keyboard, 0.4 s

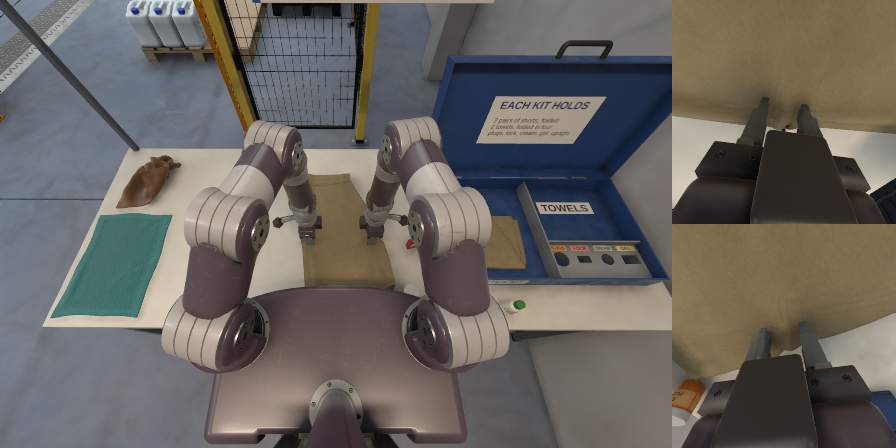R 121 846 403, 0 100 -1, -3 1 100, 43. L -91 846 403, 0 100 1, 2 1 -100, 43. Base. Head 0 62. Camera 1663, 0 88 47, 100 0 0

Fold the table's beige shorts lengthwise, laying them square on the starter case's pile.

R> d1 r1 x8 L> a1 w1 x7
